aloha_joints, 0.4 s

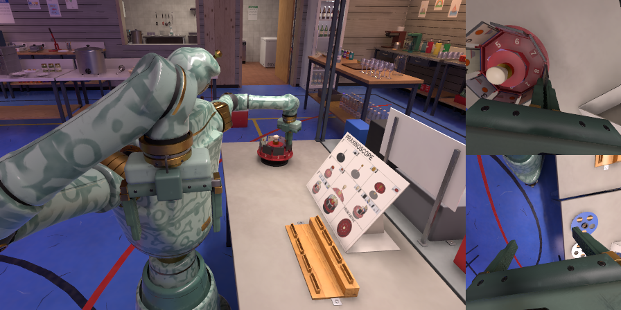R joints 168 73 -117 114 -128 162 -150, 323 -374 420, 2 0 -100, 85 53 1, 110. L joints 113 113 -103 93 111 -103 -94, 256 685 133, 4 11 -99, 96 -29 1, 3. Torso joints 293. Base. Camera 545 -661 715, -37 82 -44, 91 41 0
[1.974, 1.975, -1.802, 1.632, 1.946, -1.805, -1.633, 0.03, 2.940, 1.274, -2.036, 1.988, -2.230, 2.832, -2.612, 1.00, 0.293, 0.000, 0.000, 0.000]

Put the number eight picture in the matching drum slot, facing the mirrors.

[1.988, 1.980, -1.833, 1.635, 1.921, -1.779, -1.647, 0.00, 2.946, 1.273, -2.039, 1.987, -2.232, 2.835, -2.616, 1.00, 0.293, 0.000, 0.000, 0.000]
